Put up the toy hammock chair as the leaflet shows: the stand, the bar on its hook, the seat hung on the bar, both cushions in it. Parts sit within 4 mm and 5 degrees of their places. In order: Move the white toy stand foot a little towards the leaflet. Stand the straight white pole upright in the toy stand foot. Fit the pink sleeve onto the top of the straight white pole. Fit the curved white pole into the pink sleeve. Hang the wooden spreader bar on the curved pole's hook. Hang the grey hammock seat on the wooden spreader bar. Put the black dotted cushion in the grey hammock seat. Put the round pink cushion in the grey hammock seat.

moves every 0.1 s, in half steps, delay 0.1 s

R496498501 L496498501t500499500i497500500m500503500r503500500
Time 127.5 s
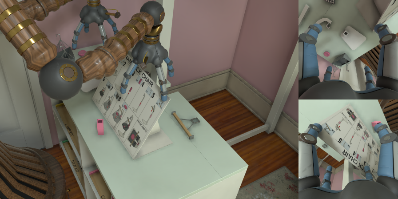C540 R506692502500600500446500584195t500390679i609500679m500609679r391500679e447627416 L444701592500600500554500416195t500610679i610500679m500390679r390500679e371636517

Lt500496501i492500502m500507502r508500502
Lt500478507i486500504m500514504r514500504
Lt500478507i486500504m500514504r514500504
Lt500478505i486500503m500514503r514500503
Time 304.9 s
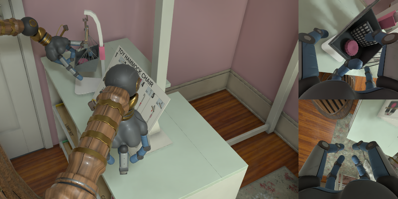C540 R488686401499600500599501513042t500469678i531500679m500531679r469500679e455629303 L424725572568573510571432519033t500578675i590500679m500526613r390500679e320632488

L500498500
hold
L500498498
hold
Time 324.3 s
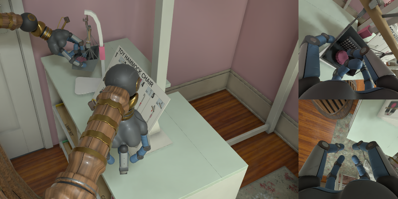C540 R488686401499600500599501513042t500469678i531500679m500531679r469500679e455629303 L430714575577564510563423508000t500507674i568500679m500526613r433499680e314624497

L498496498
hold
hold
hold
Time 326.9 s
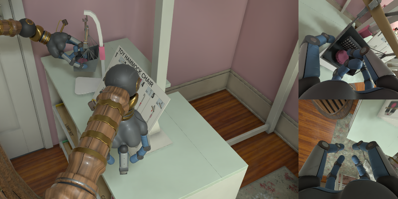C540 R488686401499600500599501513042t500469678i531500679m500531679r469500679e455629303 L431716575582556511556417507000t500507674i568500679m500526613r433500680e319630491

Li514500500r486500500
Li512500499r487500499
Li506500499r493500499
Li502500499r497500499
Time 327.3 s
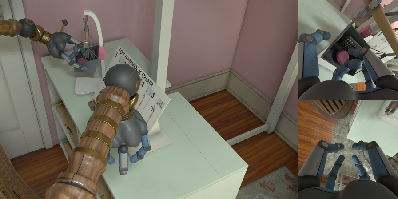C540 R488686401499600500599501513042t500469678i531500679m500531679r469500679e455629303 L431716575582556511556417508000t500512679i585500679m500526613r416500680e319630491

hold
hold
hold
Lt500497497
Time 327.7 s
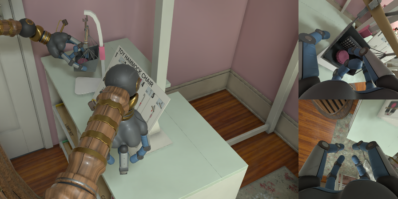C540 R488686401499600500599501513042t500469678i531500679m500531679r469500679e455629303 L431716575582556511556417507000t500510677i585500679m500526613r415500679e319630491

Lt500498498
Lt500498498
L498498498500500498500t500498498
L500496498t500498498
L502494498502500498500t500498498
L505492497t500498498
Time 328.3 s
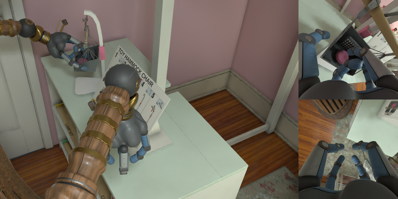C540 R488686401499600500599501513042t500469678i531500679m500531679r469500679e455629303 L431715574583555511555417507000t500508675i585500679m500526613r415500679e319631490

L505492495499500496500t500498498
L505492497t500498498
L506494499t500498498
L506496499t500498498
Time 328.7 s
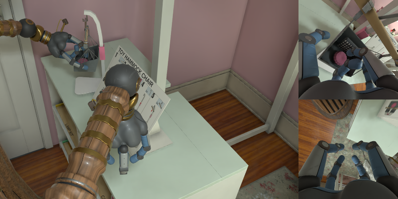C540 R488686401499600500599501513042t500469678i531500679m500531679r469500679e455629303 L433714574584554511553416508000t500505672i585500679m500526613r415500679e320631490

L506498499
L506498499
L504496499
L504496499
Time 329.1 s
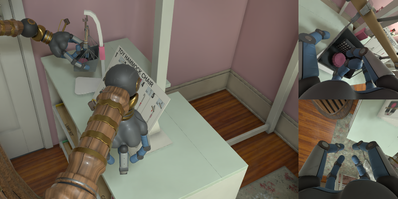C540 R488686401499600500599501513042t500469678i531500679m500531679r469500679e455629303 L434714574584554510553416508000t500504671i585500679m500526613r415500679e320631490

L504496501
hold
L500498500
hold
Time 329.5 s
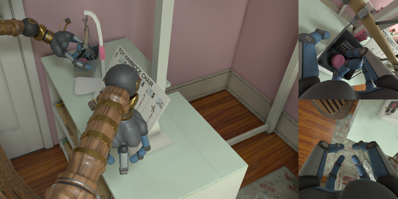C540 R488686401499600500599501513042t500469678i531500679m500531679r469500679e455629303 L435714574584554511553416508000t500504671i585500679m500526613r415500679e320632491

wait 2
L500498498
L500498498502500498500
L502498500501502496500
L502498500501502496500
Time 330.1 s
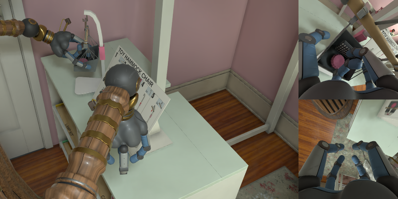C540 R488686401499600500599501513042t500469678i531500679m500531679r469500679e455629303 L436713574584552510552415507000t500504671i585500679m500526613r415500679e321633490

L502498500501500496500
L502498500
L504498499500500498500
L504498499500500498500
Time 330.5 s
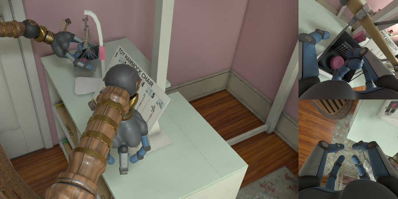C540 R488686401499600500599501513042t500469678i531500679m500531679r469500679e455629303 L437713575586551511550414507000t500504671i585500679m500526613r415500679e323634490

L502498500501500496500
L502498500
L502498500
hold
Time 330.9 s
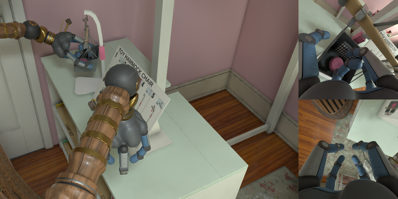C540 R488686401499600500599501513042t500469678i531500679m500531679r469500679e455629303 L438713575586549511549413506000t500504671i585500679m500526613r415500679e324635489

hold
L498498498
hold
hold
L500498498500500498500
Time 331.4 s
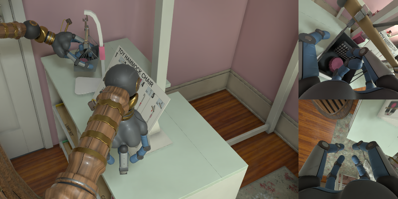C540 R488686401499600500599501513042t500469678i531500679m500531679r469500679e455629303 L438713575586549511549413506000t500504671i585500679m500526613r415500679e324635489

hold
L500498500
L500498500
L500498500
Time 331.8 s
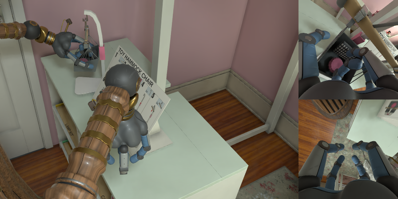C540 R488686401499600500599501513042t500469678i531500679m500531679r469500679e455629303 L439713575587548511548413506000t500504671i585500679m500526613r415500679e324635489

L500498500
L502498498
hold
hold
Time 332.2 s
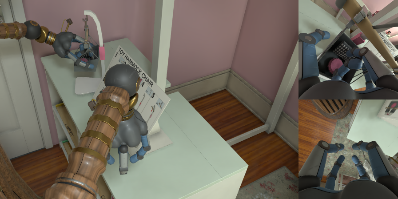C540 R488686401499600500599501513042t500469678i531500679m500531679r469500679e455629303 L439713575587548511548413506000t500504671i585500679m500526613r415500679e324635489

L498498500
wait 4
L496498499
hold
L495500497
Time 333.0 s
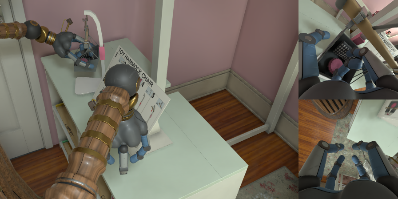C540 R488686401499600500599501513042t500469678i531500679m500531679r469500679e455629303 L439713575587548511548413506000t500504671i585500679m500526613r415500679e324635489

L495500497
hold
L496498499
hold
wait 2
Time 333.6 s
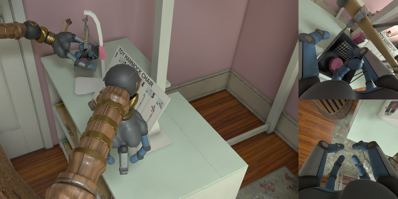C540 R488686401499600500599501513042t500469678i531500679m500531679r469500679e455629303 L438713575587548511548413506000t500504671i585500679m500526613r415500679e324635489

L494498499
L487498498
L477496496e487488496
L468494494e484486491
L454492493
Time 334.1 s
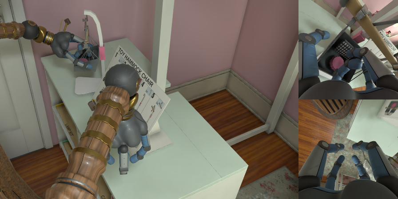C540 R488686401499600500599501513042t500469678i531500679m500531679r469500679e455629303 L436713574587549511548413506000t500504671i585500679m500526613r415500679e323634488

L441486491500500498500
L427474492501500494500
L417466492502500491500
L409460492502500489500
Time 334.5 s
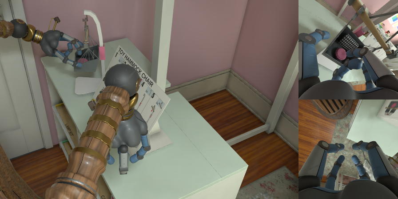C540 R488686401499600500599501513042t500469678i531500679m500531679r469500679e455629303 L421708573588546511546411506000t500504671i585500679m500526613r415500679e318630479

L411458491500500488500
L429466492500502490500e485484476
L452476495500502492500e489488488
L475488499
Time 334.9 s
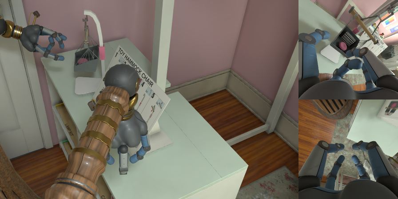C540 R488686401499600500599501513042t500469678i531500679m500531679r469500679e455629303 L406701571591540512540409505000t500504671i585500679m500526613r415500679e315627473

hold
L500500500
hold
Lt500510503i488500500m500498508r511500500
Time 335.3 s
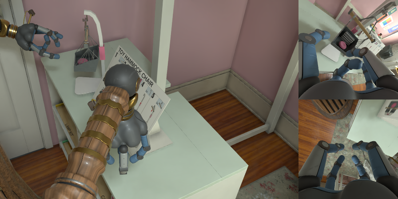C540 R488686401499600500599501513042t500469678i531500679m500531679r469500679e455629303 L403699571592539511538408505000t500504671i585500679m500526613r415500679e315627473

Li486500501m500496511r513500501
Lt500510503i487500500m500496511r512500500
Lt500510502m500495511r507500500
Lt500510502m500495511
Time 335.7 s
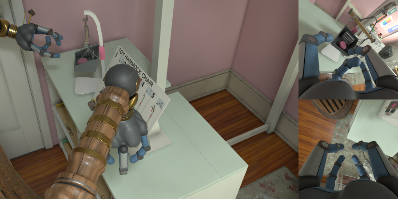C540 R488686401499600500599501513042t500469678i531500679m500531679r469500679e455629303 L403699571592539511538408505000t500514674i573500679m500523623r426500680e315627473

Lt500510501m500494510
Lt500511501m500494510
Lt500513502m500493510
Lt500514502m500493510
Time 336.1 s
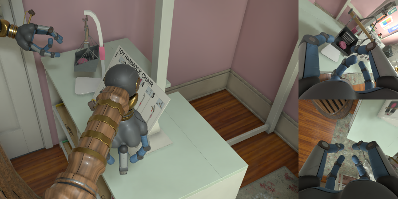C540 R488686401499600500599501513042t500469678i531500679m500531679r469500679e455629303 L403699571592539511538408505000t500528676i570500679m500516637r430500679e315627473

Lt500515502m500492510
Lt500515502m500492510
Lt500516501m500492509
Lt500516501m500491509
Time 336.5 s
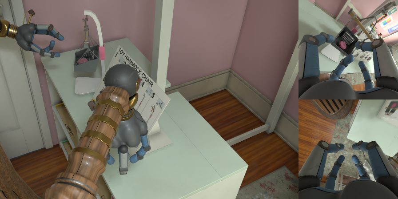C540 R488686401499600500599501513042t500469678i531500679m500531679r469500679e455629303 L403699571592539511538408505021t500547679i570500679m500506649r430500679e315627473

Lt500516500m500491509
Lt500514499m500490508
Lm500490508
Lt500505500m500490508
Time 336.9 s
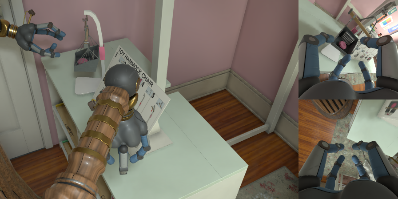C540 R488686401499600500599501513042t500469678i531500679m500531679r469500679e455629303 L403699571592539511538408505052t500567679i570500679m500496660r430500679e315627473

Lm500489507
Lm500489507
Lm500489507
Lm500488506
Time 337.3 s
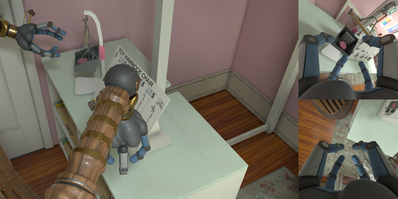C540 R488686401499600500599501513042t500469678i531500679m500531679r469500679e455629303 L403699571592539511538408505066t500570679i570500679m500484668r430500679e315627473

Lm500488506
Lm500488505
Lm500488504
Lm500489503
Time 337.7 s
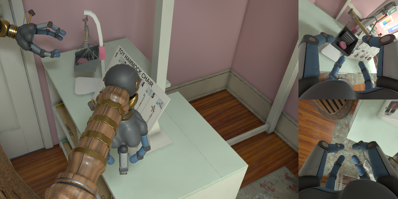C540 R488686401499600500599501513042t500469678i531500679m500531679r469500679e455629303 L403699571592539511538408505082t500570679i570500679m500468676r430500679e315627473

Lm500490502
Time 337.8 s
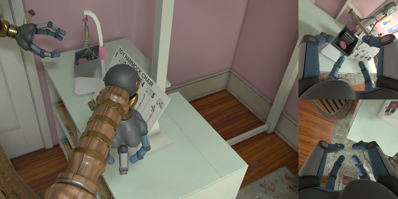C540 R488686401499600500599501513042t500469678i531500679m500531679r469500679e455629303 L403699571592539511538408505084t500570679i570500679m500467677r430500679e315627473

Lm500490502
Lm500490501
Lm500490501
Lm500491501
Lm500490500
Lm500491500
Lm500491500
Lm500490500
Lm500490500
done
